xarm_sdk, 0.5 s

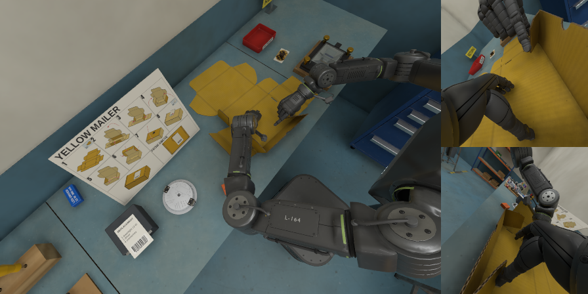R 427 -29 72, 4 24 -97, 15 96 24, 58, tips 12 -9 104, 13 87 104, 5 37 63, -8 34 55, -18 32 50. L 506 54 13, 2 -2 -100, -33 95 -3, 81, tips 14 10 103, 17 -89 104, 4 -90 105, -10 -90 102, -23 -88 86. Base. Camera 287 425 800, 29 -24 -93, -69 -72 -3
right.set_servo_cartesian([427.2, -29.2, 71.6, 166.1, 0.1, 171.3])
right.set_gripper_position(612)
right.move_thumb(11.9, -8.6, 103.8)
right.move_index(13.1, 87.4, 104.4)
right.move_middle(5.1, 36.6, 62.7)
right.move_ring(-8.4, 33.7, 55.4)
right.move_little(-17.5, 32.5, 50.3)
left.set_servo_cartesian([505.7, 53.5, 12.7, -178.5, 0.5, -161.0])
left.set_gripper_position(850)
left.move_thumb(13.6, 9.8, 102.6)
left.move_index(17.4, -88.9, 103.7)
left.move_middle(3.5, -89.6, 104.8)
left.move_ring(-10.3, -90.3, 101.9)
left.move_little(-23.3, -88.0, 85.6)
base.move(0.0, 0.0, 0.0)

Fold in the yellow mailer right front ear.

right.set_servo_cartesian([404.7, -12.6, 50.1, 166.4, -0.7, 174.0])
right.set_gripper_position(601)
right.move_thumb(14.0, -8.0, 104.1)
right.move_index(13.0, 88.0, 104.1)
right.move_middle(5.1, 36.3, 62.9)
right.move_little(-17.2, 32.5, 50.2)
left.set_servo_cartesian([505.1, 55.3, -0.7, -180.2, 0.0, -160.8])
left.move_thumb(13.4, 6.1, 103.5)
left.move_middle(1.3, -88.3, 106.8)
left.move_ring(-10.3, -90.4, 101.8)
left.move_little(-23.2, -88.2, 85.7)
